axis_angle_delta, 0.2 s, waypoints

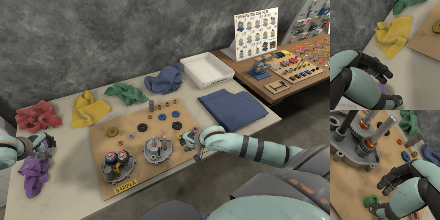R 333 -305 46, 0 -1 -100, 99 17 0, 23, tips 13 22 105, 20 58 105, 6 57 105. L 508 177 160, 0 0 -100, -96 28 0, 30, tips 13 -18 105, 20 -60 106, 6 -60 105. Base. Camera 76 -40 688, 57 -33 -75, -49 -87 1

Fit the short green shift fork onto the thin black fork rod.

right position: 0.0 0.0 -1.5; rotation: 0.04 -0.10 -0.99 0.6; gripper: 1.4; thumb: 0.0 0.4 0.0; index: 0.0 -0.4 0.0; middle: 0.0 -0.4 0.0
left position: 0.0 0.1 0.0; rotation: 0.47 -0.17 -0.87 0.5; gripper: 3.0; thumb: 0.0 0.0 0.0; index: 0.0 0.0 0.0; middle: 0.0 0.0 0.0
base: 0.0 0.0 0.0
